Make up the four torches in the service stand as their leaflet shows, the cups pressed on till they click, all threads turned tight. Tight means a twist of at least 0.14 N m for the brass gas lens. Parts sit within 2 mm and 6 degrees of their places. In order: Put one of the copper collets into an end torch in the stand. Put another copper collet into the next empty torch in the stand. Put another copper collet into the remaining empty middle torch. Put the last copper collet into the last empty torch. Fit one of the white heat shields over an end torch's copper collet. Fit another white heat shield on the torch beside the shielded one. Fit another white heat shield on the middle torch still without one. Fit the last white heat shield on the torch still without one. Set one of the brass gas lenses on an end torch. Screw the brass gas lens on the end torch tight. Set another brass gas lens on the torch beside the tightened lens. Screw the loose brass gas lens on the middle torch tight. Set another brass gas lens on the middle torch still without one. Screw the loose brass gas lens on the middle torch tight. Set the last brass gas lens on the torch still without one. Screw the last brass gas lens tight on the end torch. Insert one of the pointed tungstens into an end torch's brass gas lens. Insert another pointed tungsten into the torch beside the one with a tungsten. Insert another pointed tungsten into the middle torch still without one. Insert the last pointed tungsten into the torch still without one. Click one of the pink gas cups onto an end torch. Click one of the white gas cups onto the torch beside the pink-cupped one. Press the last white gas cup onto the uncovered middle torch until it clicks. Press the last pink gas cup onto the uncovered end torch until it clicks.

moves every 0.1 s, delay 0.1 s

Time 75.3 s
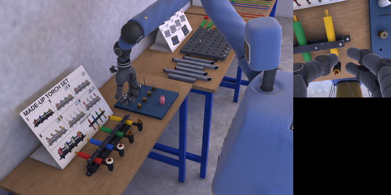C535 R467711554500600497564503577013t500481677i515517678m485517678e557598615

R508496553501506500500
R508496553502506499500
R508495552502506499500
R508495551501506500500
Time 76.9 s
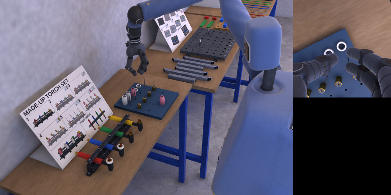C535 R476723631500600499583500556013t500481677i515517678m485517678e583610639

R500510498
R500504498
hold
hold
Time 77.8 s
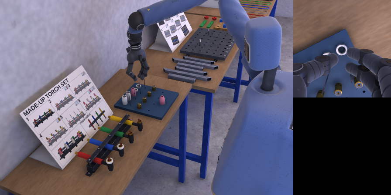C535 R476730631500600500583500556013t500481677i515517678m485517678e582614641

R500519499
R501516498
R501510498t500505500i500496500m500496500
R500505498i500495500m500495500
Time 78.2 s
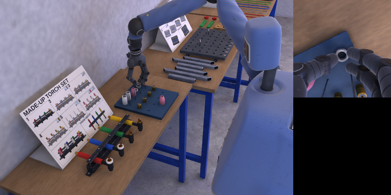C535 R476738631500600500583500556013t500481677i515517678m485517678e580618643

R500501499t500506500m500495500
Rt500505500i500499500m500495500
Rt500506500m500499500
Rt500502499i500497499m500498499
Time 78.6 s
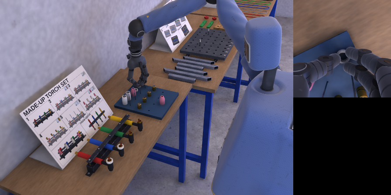C535 R476739631500600500583500556005t500486677i515515679m485513679e580619644

Rt500503498i500495498m500496498
Rt500504498i500494498m500495498
Rt500504498
R500499499
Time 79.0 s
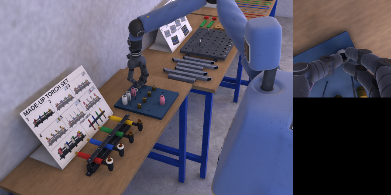C535 R476739631500600500583500556002t500489676i515514678m485513678e580619644

R500493499
R501484499
R501471498e503486493
R500461498e504481490
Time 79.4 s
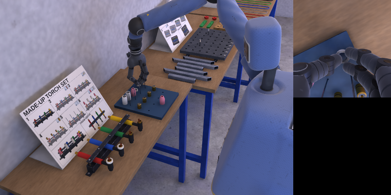C535 R476736631500600500583500556002t500489676i515514678m485512678e581618643

R499454497e504480488
R500453495e504481488
R499456483500498499500e501480487
R498462468500496499500e497481486
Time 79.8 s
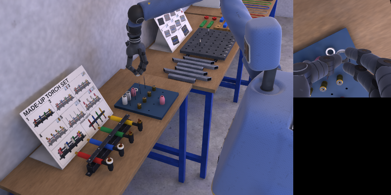C535 R476717629499600500583501556002t500488676i515514678m485512678e584609638

R496477453500494500500e492486487
R496492446500494500500
R496499443500493500500
R495501443499493500500
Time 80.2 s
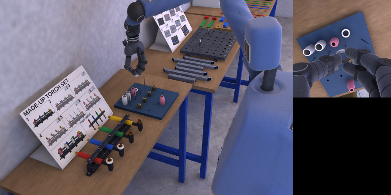C535 R475709610499600500578500563002t500488676i515514678m485512678e582602633

R495501443499493500500e482496490
R496501443499493500500e481495488
R496500442499492500500e480496487
R496501442499492500500e479498487
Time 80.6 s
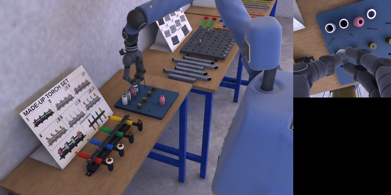C535 R473710586499600500571500571002t500488676i515514678m485512678e575599627

R496501443499493500500e478498487
R496501443498493500500e476499486
R496501443498493500500e475498484
R496501443499493500500
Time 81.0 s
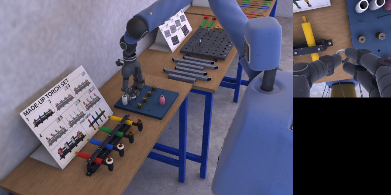C535 R472711562500600500562501578002t500488676i515514678m485512678e565596619

R495500442499493501500
R495500442499493501500
R496501443499493500500e474498476
R496502444499492500500
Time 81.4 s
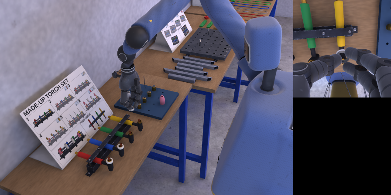C535 R471712538499600499554501584002t500488676i515514678m485512678e553594610

R496503446499493500500
R497506452499494500500
R498513469
R500518487499498501500
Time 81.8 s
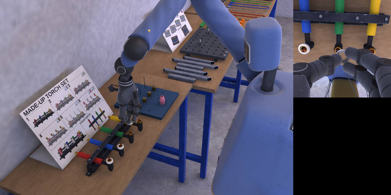C535 R470714517500600499546501589002t500488676i515514678m485512678e542594597

R501516497
R501510500
R500504499
hold
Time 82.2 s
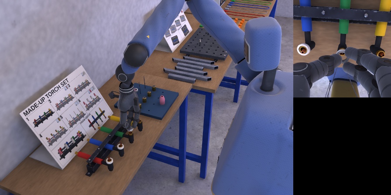C535 R470720515499600498545502589002t500488676i515514678m485512678e538597597

Re500499499
R500499499
hold
hold
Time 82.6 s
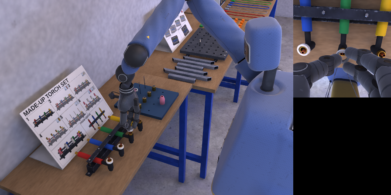C535 R470721515499600498545502589002t500488676i515514678m485512678e538597597

R500505499
R500510498500500499500
R500511498
R500508499
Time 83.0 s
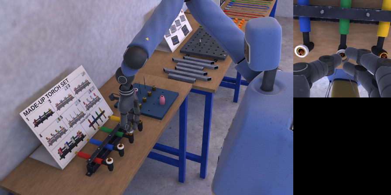C535 R470723515500600498545502589002t500488676i515514678m485512678e537598597

R501506499
R501505499
R500505499
R500504499
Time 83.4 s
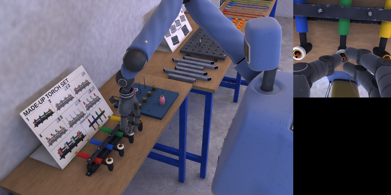C535 R470727515500600498545502589002t500488676i515514678m485512678e535600597

R500502498
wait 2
Rt500504498m500497498
R501500499t500499499i500499499m500500499
Rt500495500i500502499m500503499
Rt500493501i500503500m500505501
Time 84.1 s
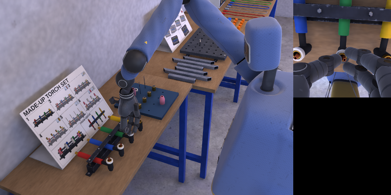C535 R470727515500600498545502589003t500488676i515514678m485512677e534601597

Rt500493501m500505501
R500498498t500494501
R500491498m500501500
R500482499500501500500t500499500
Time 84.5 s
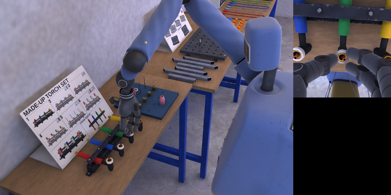C535 R470727515500600498545502589014t500480677i515516678m485517678e534601597

R501474502500504500500t500501500
R501471506500509500500e516488503
R501478514500518500500e515494509
R501488521500526499500t500501500e512502515
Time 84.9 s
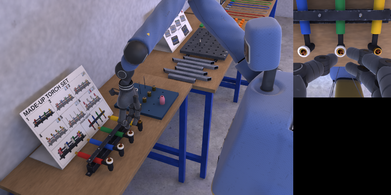C535 R470717517499600498553502585014t500481677i515516678m485517678e540597598

R501496525500530499500
R501499525500531499500
R502500524501531499500
R502500524501531499500
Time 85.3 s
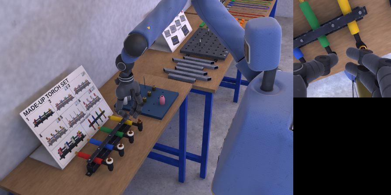C535 R470715528499600497584502553013t500481677i515516678m485517678e545599606

R502499524501531499500e509508516
R502499525501530499500e510507515
R501499525501531500500e510508516
R501500524501531500500e509509516
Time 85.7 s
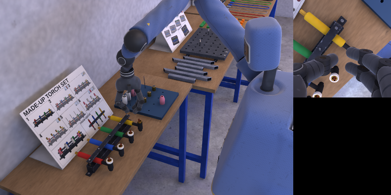C535 R470715540500600498599500511013t500481677i515516678m485517678e549602613

R501500525501531499500e510506514
R501500524500530499500e514495506
R501499524501530500500e515494505
R502498524501531500500e513502510
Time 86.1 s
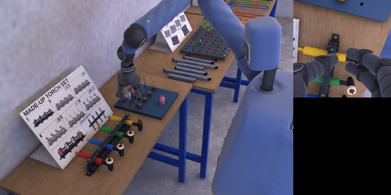C535 R470716551500600498594499465013t500481677i515516678m485517678e554603618

R502500525500531499500e510509514
R502500526500531499500e510507513
R502500525501530500500e513496504
R501499524501530500500e513495503
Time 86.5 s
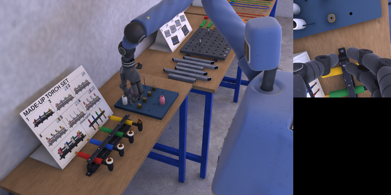C535 R471716562500600498568498427013t500481677i515516678m485517678e559605623

R501498523501530500500e510502508
R501499524501531500500e508509513
R502500525501531499500e508510513
R502500525500531499500e509508510
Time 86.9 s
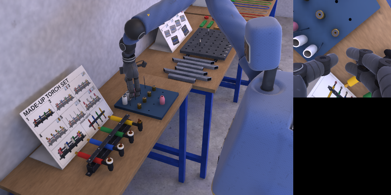C535 R471716573500600499529499404013t500482677i515516678m485517678e564604626

R502499525501531500500e511496502
R501498524501530500500e511495502
R501498524501530500500e509502507
R502500525501531500500e507510511
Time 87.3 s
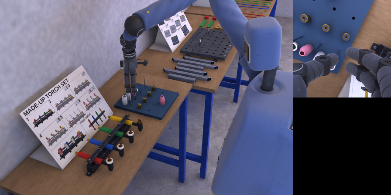C535 R471716584500600499484499401013t500482677i515516678m485517678e569604629

R502500525501531500500e507511512
R502499525500531500500e506511511
R501499524500530500500e507502504
R501499524501530500500e507495499
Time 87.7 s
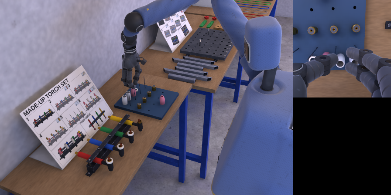C535 R471716594500600499446499416013t500482677i515516678m485517678e572608633

R501498523501530500500e506499502
R502499524501531500500e505508508
R502500526501531500500e505511510
R502501525501531500500e504511509
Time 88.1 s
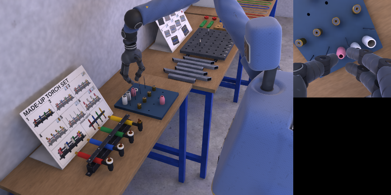C535 R471716607500600499411499453013t500482677i515516678m485517678e576607634

R502502524501530500500e503512509
R501505523501529500500e502514510
R501514519500525500500e500517511
R501523515500519500500
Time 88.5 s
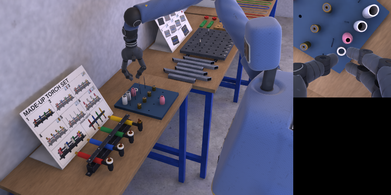C535 R472719618500600500400500496013t500482677i515516678m485517678e578612638

R501524508501510500500
R501517501
R501509498
R501503498
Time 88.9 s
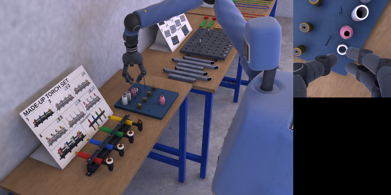C535 R472728621500600500400500509013t500482677i515516678m485517678e577618642

hold
R500499498500501500500
hold
R500499499500500500500
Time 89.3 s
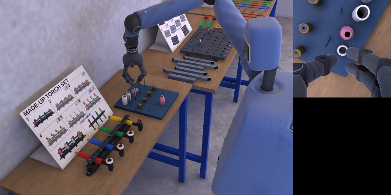C535 R472729621500600500400500509013t500482677i515516678m485517678e577619642

hold
hold
R500505499
R500513499
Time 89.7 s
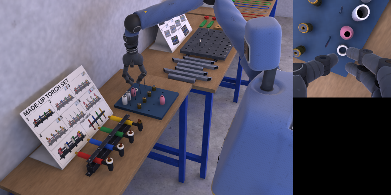C535 R472729621500600500400500509013t500482677i515516678m485517678e577619642

R500519499e495510504
R500519499e495509503
R500514499
R501510499t500504500i500496500m500496500
